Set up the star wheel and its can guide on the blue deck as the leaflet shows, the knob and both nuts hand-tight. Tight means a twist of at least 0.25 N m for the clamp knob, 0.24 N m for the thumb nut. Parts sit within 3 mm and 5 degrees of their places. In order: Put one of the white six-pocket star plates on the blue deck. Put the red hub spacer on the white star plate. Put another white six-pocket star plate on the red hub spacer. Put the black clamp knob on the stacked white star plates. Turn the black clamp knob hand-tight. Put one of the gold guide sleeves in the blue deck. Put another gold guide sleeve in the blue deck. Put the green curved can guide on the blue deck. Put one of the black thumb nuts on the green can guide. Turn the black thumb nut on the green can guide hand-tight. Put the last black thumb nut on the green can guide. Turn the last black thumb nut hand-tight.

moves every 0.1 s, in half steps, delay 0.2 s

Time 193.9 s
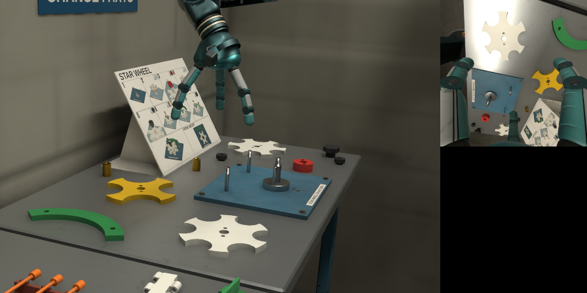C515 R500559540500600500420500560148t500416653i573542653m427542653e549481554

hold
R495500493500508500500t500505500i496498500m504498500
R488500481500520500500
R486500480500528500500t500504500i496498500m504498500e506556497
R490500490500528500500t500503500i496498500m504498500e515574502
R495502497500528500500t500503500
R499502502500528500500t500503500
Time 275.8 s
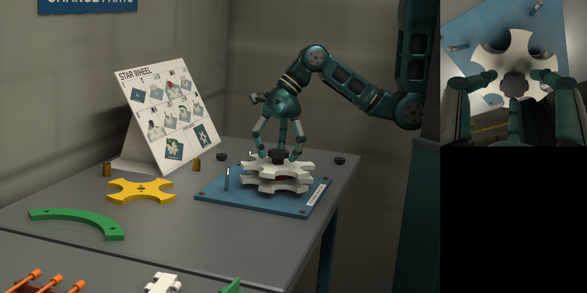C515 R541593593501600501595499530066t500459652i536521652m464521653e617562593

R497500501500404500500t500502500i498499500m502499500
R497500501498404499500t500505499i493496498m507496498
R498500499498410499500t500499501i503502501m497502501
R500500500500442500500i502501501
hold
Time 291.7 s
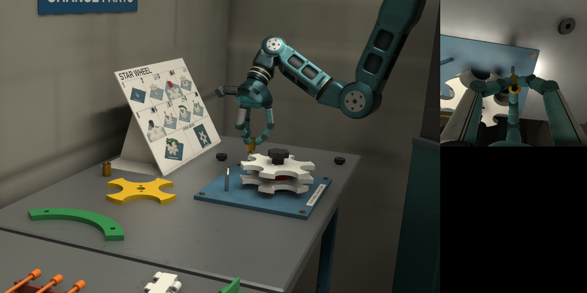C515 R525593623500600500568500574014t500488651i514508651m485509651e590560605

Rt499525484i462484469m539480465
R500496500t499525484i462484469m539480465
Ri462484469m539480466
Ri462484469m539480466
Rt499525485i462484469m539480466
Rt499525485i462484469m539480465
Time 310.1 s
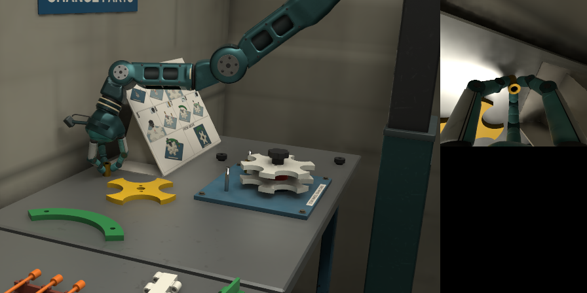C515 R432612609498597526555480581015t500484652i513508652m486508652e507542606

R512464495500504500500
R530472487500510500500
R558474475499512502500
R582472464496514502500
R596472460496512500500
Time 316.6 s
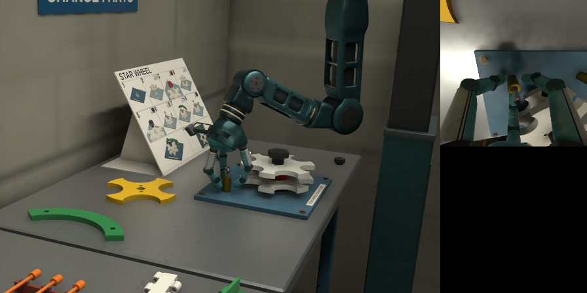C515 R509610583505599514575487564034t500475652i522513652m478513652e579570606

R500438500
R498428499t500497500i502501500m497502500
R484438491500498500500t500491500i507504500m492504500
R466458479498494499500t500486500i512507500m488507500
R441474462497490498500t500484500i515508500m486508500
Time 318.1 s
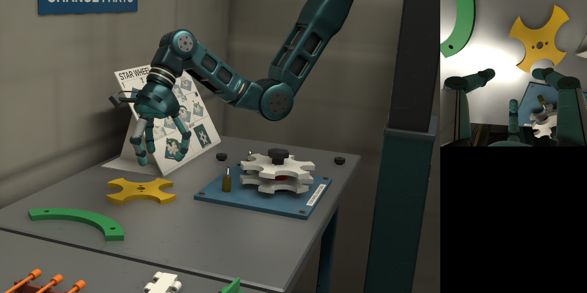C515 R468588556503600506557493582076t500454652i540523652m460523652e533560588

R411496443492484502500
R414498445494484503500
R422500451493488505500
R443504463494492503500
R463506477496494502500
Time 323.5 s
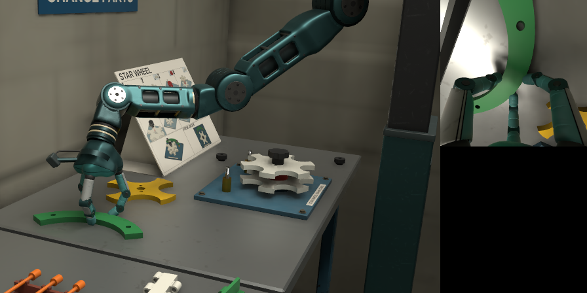C515 R442616536500600500522501598040t500468652i523513650m477513650e508554578

R530500496500464500500i490491496m510491496
R529500498501464498500i491491496m509491496
R529500498501464498500t500514495i492491496m508491496
R529500498500464500500i493492496m508491496
R530500496500464500500t500513496i493492496m507491496
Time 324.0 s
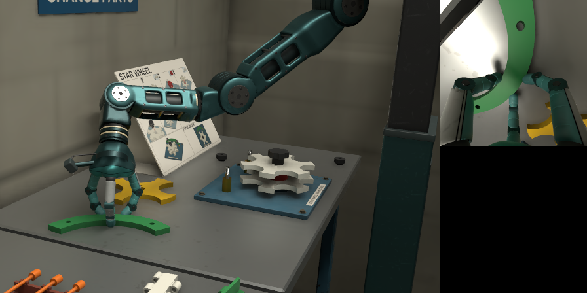C515 R450616535500600500489500599040t500468652i523513651m477513651e509555578

R530500496501464498500i494492496m507491496
R530500496501464498500i494491496m506491496
R530500496500464500500i494491497m506491497
R530500496500464500500t500514495i494491497m506491496
R529500498501464498500t500515495i494491497m506490496
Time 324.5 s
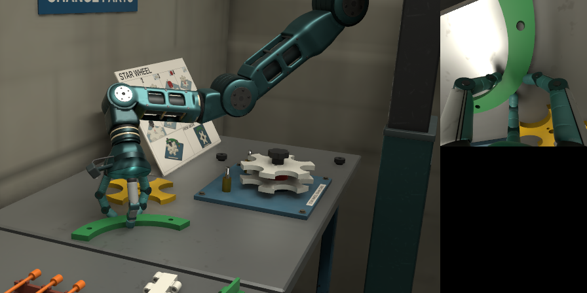C515 R457616534500600500458500591041t500468652i523513651m477513651e510556577

R529500498501464498500t500513495i494491496m506490496
R527500497500466500500t500514495i494491496m506490496
R527500497500468500500i494491497m506490497
R523498497500472500500t500516494i493490496m507489496
R520498497500476500500t500517493i492489495m508488495
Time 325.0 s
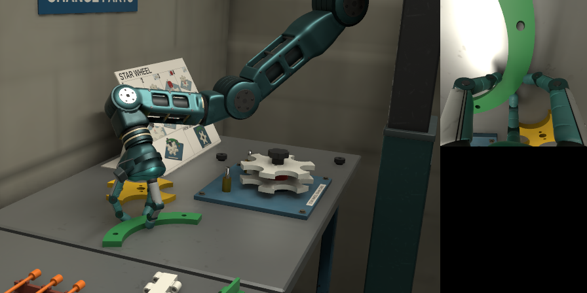C515 R465616533500600499431501573041t500468652i523514651m477513651e512557575

R514500499500482500500t500516494i492489496m508488495
R509500500501490498500t500515495i493489496m508489496
R504500500501496498500t500508498i496494498m504494498
R502498501500498500500t500501500i499500500m500500501
R500500500t500499500i501500500m499500500
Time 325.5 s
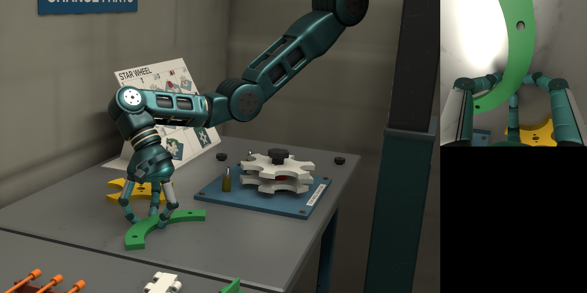C515 R469616533500600499419500559040t500469652i523513651m477513651e513558574

R500500500t500499500i501501500m499501500
Rt500499499i502501499m498501499
Rt500498500i503501500m497501500
Rt500491500i510506501m489506501
Rt500489500i512507501m488507501
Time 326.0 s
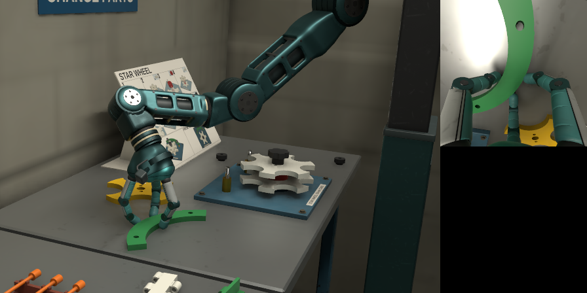C515 R469616533500600499418501558046t500465652i525515650m475515651e513558573

Rt500493500i510506501
Rm493504501
hold
Rm496502501
hold
hold
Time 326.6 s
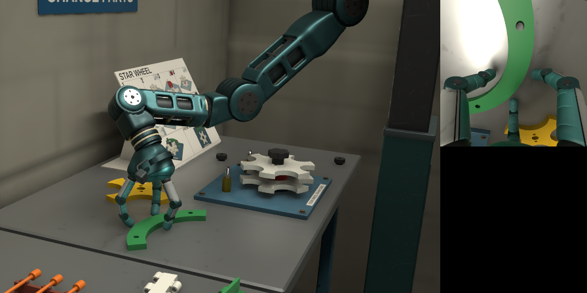C515 R469616533500600499418501558072t500455652i538522652m462522652e513558573

R500486500
R500472500500504500500t500498500i502501500m496503500
R498472499500514500500m498501500
R498484499500524500500m501500500
R498488496500532500500
R496488495500536500500
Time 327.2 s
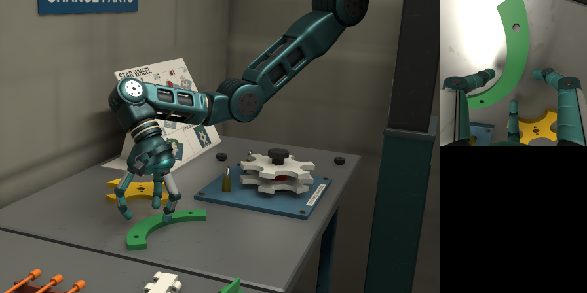C515 R469611532500600500422500563077t500454652i539523652m458524653e514558574

R494486494500538500500
R494486494500538500500
R493482492500538500500
R492480491500538500500
R491478488500538500500
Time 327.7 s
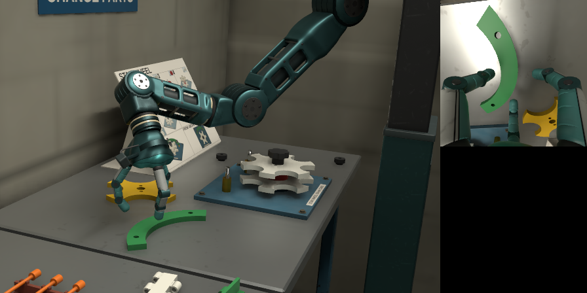C515 R468608531500600500447500585076t500454652i540523652m460523653e516561575

R488476484500536500500
R482466478499536502500
R477456471499536502500
R471444463500526500500
R467438456500512500500
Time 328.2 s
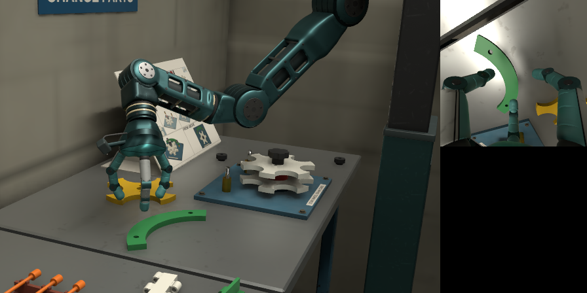C515 R464601527500600500478500597076t500454652i540523652m460523653e517561574

R472450461
R481472473
R489490487
hold
R500502500500498500500
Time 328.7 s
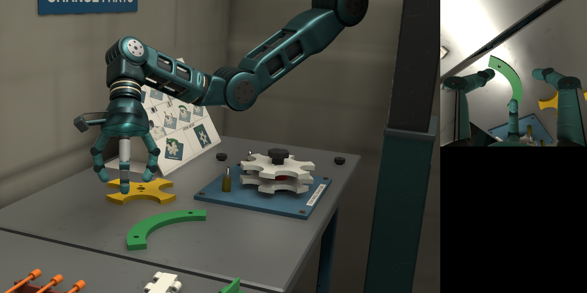C515 R458590518501600500486500599076t500454652i540523652m460523653e510551568

hold
hold
R500500500
B500500499
B496500492
B489500478
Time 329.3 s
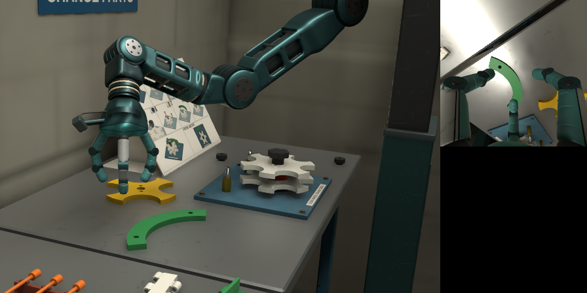C515 R458590518500600500485500599076t500454652i540523652m460523653e510550567

R501498503 B481501464
B475501453
B469501445
R503498499 B465501438
R500500500 B463502431
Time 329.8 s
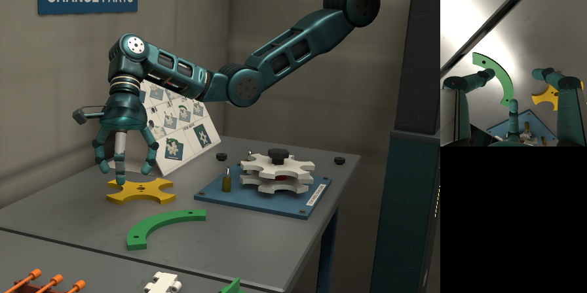C515 R456590533501600500498500600076t500454652i540523652m460523653e513550574

B464502428
B466502432
B469501439
B474501449
B480500461
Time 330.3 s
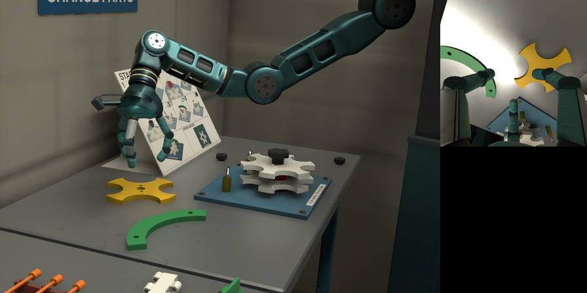C515 R461589560500600500524500597076t500454652i540523652m460523653e526550585

R498502499 B488500475
B494500489
R497502498 B490500497
B476500499
B460500500
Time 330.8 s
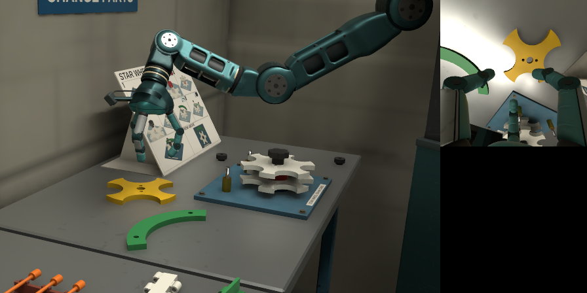C515 R465590569500600500533500594076t500454652i540523652m460523653e534550588

B449499503
B444499504
B446499503
B455499501
B470499501
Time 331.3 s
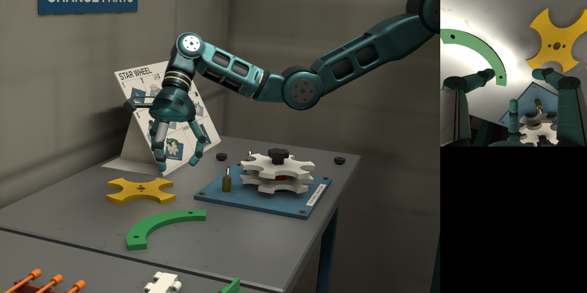C515 R480589550500600500533500594076t500454652i540523652m460523653e547549573

B487499500
hold
hold
hold
hold
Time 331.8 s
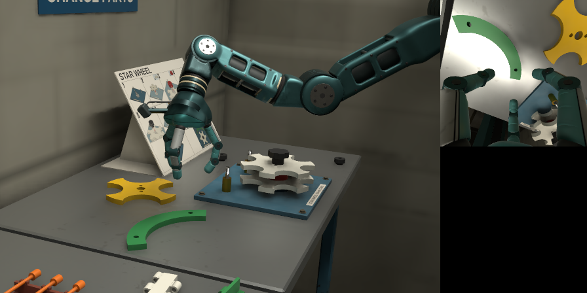C515 R487589542500600500533500595076t500454652i540523652m460523653e556550562

hold
hold
hold
hold
R497496498500506500500 B500500500
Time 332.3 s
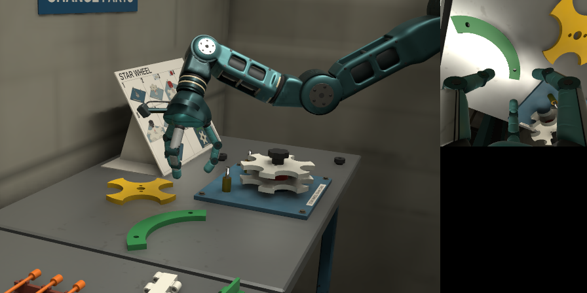C515 R486590543500600500533500594076t500454652i540523652m460523653e556550563

R492492493500512500500
R487488490500518500500
R482486487500524500500
R477482487500530500500
R476482486500532500500
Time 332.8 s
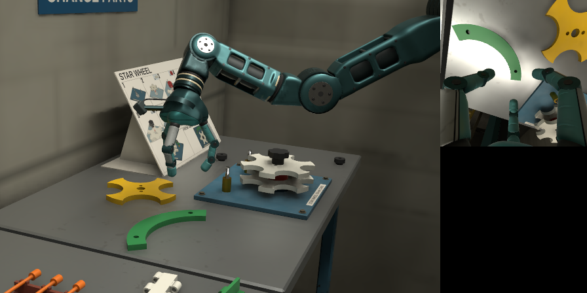C515 R484588542501600500542500591076t500454652i540523652m460523653e555549562

R476482486502534501500
R477482484502534501500
R475480483499534502500
R474482485499534502500
R476482486500534500500
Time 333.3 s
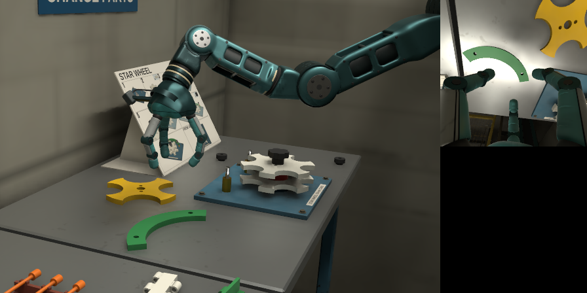C515 R479584538501600500564500576076t500454652i540523652m460523653e553544558

R477484484502532501500
R476486486502530501500
R480490486502528501500
R483492490499524502500
R486496492499518502500
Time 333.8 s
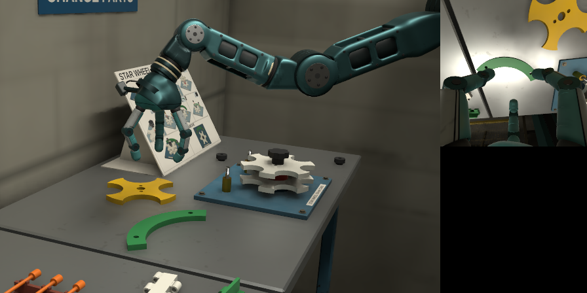C515 R472580534501600500585500552076t500454652i540523652m460523653e550538554

R493502496500510500500
R497504498500506500500
hold
hold
hold
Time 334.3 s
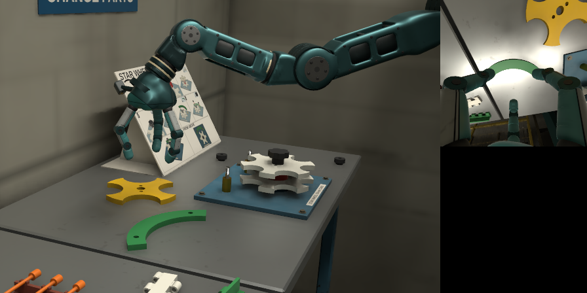C515 R469579533500600499591500541076t500454652i540523652m460523653e549535552

R502504501
R500514500e501516498
R500530500e500532500
R500546500e500544500
R500554500e501548498
R500554500e501548498
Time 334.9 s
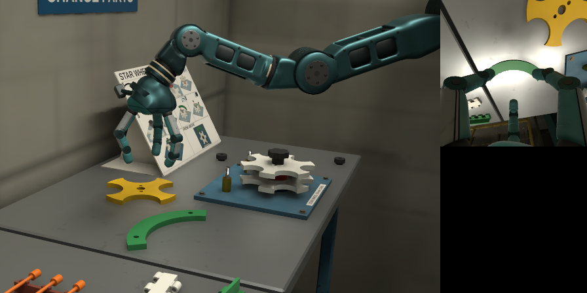C515 R469583533500600500591500541076t500454652i540523652m460523653e549538552

R500548500e501546498
R500544500e500546500
R502546501e500546500
R502544501e500544500
R500540500e500542500
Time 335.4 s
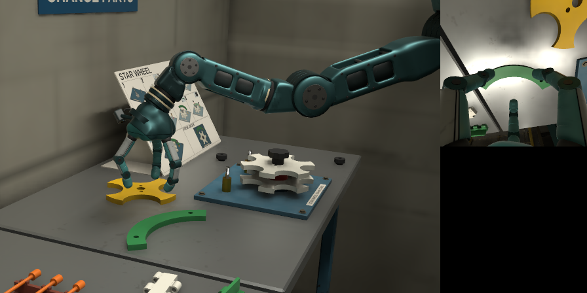C515 R469596533500600500591500541076t500454652i540523652m460523653e549550552

R500534500e498540499
R500522500e498532499
R500508500
hold
hold
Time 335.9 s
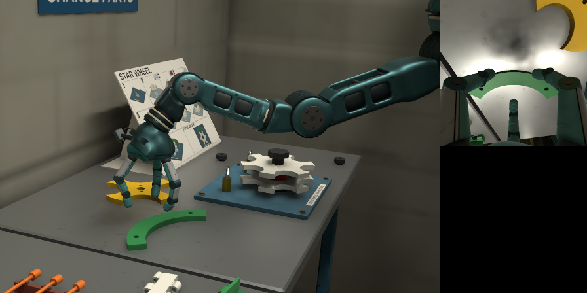C515 R469606533500600500591500541076t500454652i540523652m460523653e549560552

hold
hold
hold
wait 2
R502514501
R502526501502498501500
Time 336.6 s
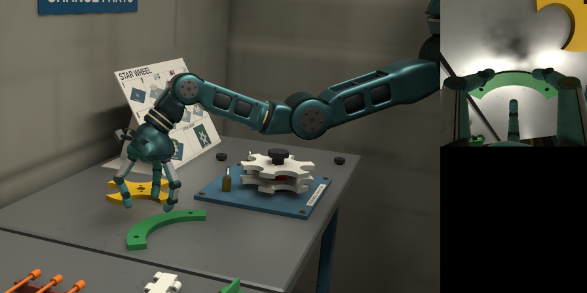C515 R469606533500600500591500541076t500454652i540523652m460523653e549561552

R502538501
R500540500500500500500
R502534501
R500524500
R500514500
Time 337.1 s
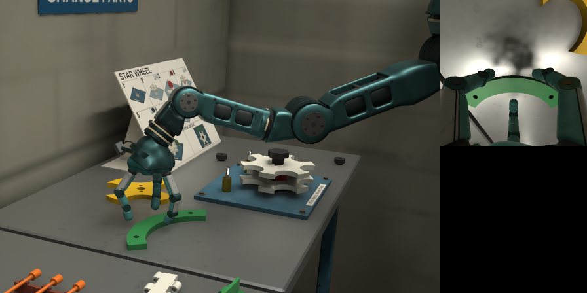C515 R469613533500600500591500542076t500454652i540523652m460523653e550563552

R500508500
hold
hold
Rt500502501i498499501m502499500
Rt500508501i493496501m507496500
R500502500t500512500i490494500m510494500
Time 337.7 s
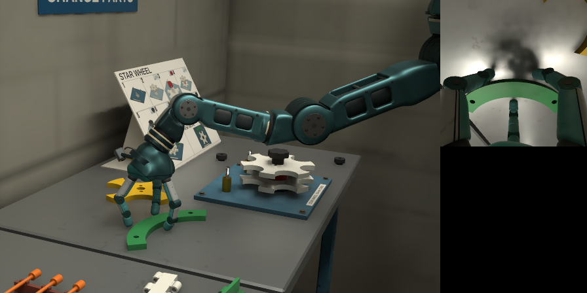C515 R469616533500600500591500542076t500454652i540523652m460523653e550564552

Rt500513500i489494500m511494500
Rt500505500i493496500
Rt500507498i492496498m508495498
Rt500514495i483490493m518490493
Rt500522492i475486488m525485488
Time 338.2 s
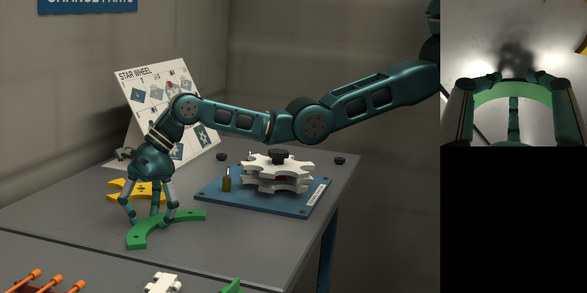C515 R469616533500600500591500542050t500467653i528516653m471517653e550564552

Rt500520492i476486488m527485487
Rt500517493i479488490m528484486
Rt500515493i481489490m526485487
Rt500514494i482490491m525485488
Ri483491492m524486489
Rt500513495i483492492
R500492500i483492492e501492498
R500478500t500512495i483493493m523487490e501478498
R500460500i484493493e500462500
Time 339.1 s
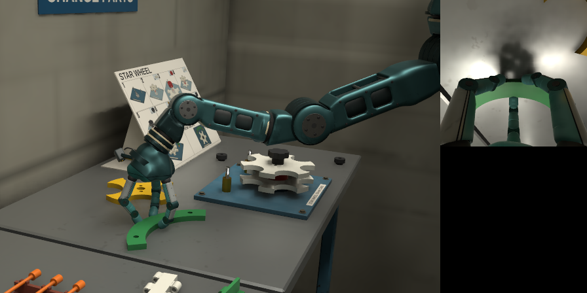C515 R469616533500600500591500542039t500474651i522513650m472516652e550564552

R502448501i484494493e500454500
R502438501t500511495i484494493m522487490e498450499
R500442500i484495494e498450499
R500450500i484495494e498452499
R500456500i483495493m524486488e500454500
